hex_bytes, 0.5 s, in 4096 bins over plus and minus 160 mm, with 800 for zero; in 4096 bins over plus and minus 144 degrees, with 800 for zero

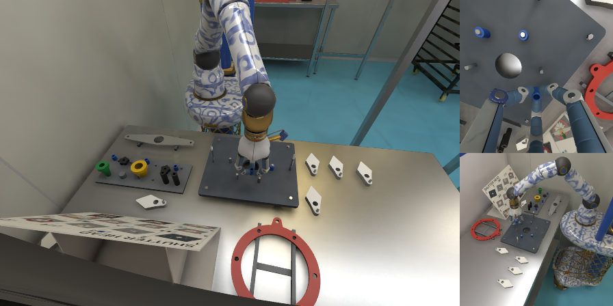R 62 517 408, 0 100 0, -16 0 -99, 10, tips 0 -13 145, 12 6 145, -11 7 145. Base. Camera 620, -1 73 68, 100 1 0

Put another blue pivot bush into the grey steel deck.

9227DD8C7800800800FFF800800800800800800800800800800800800
